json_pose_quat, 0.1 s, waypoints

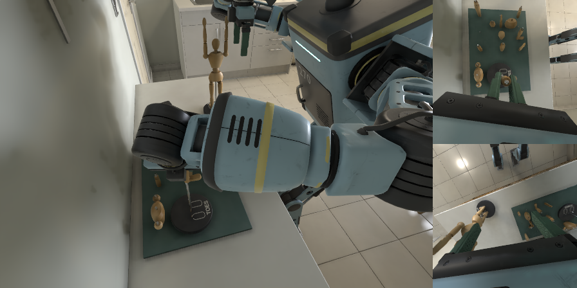R 348 -110 372, 0 0 -100, 0 100 0, 110. L 562 309 252, -6 -47 -88, -99 12 0, 17. Base. Camera 530 634 629, -9 -72 -69, -99 13 0
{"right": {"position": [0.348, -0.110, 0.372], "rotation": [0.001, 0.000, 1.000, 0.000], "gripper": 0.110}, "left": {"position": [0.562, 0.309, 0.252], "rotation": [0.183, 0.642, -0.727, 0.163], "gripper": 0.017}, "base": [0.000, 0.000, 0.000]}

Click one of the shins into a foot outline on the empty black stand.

{"right": {"position": [0.349, -0.111, 0.372]}, "left": {"position": [0.563, 0.316, 0.230], "rotation": [0.179, 0.643, -0.728, 0.159], "gripper": 0.000}}
